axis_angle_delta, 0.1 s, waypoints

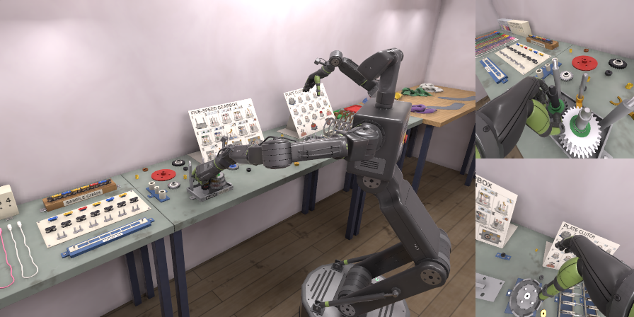R 457 -431 323, 9 15 -98, 86 -51 0, 96, tips 15 -12 123, 21 106 124, 4 106 125, -13 107 122, -28 104 102. L 649 320 71, 32 -38 -87, -78 -63 -1, 21, tips 17 -22 106, 17 -71 107, 6 -44 74, -10 -40 65, -21 -39 59. Base. Camera -148 1351 769, 47 -78 -42, -86 -52 -1

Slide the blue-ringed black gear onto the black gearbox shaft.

right position: 0.0 0.0 0.0; rotation: -0.31 0.03 0.95 0.6
left position: 0.1 0.0 3.1; rotation: -0.37 0.86 0.34 0.5; gripper: 2.0; thumb: 0.0 0.0 0.0; index: 0.0 0.0 0.0; middle: 0.0 0.0 0.0; ring: 0.0 0.0 0.1; little: 0.0 0.0 0.0
base: 0.0 0.0 0.0
